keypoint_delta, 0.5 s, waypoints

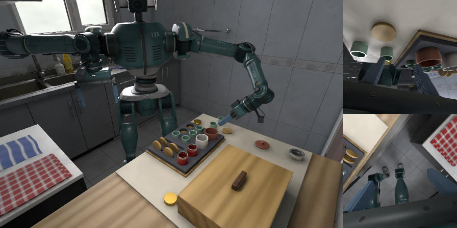R -277 288 636, 0 100 0, -98 0 -22, 110. L 234 452 741, -62 74 26, -55 -18 -81, 61. Base. Camera 534, -1 48 88, 100 3 0

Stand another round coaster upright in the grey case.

R500500500 L545541515492490499464462517 B500500500
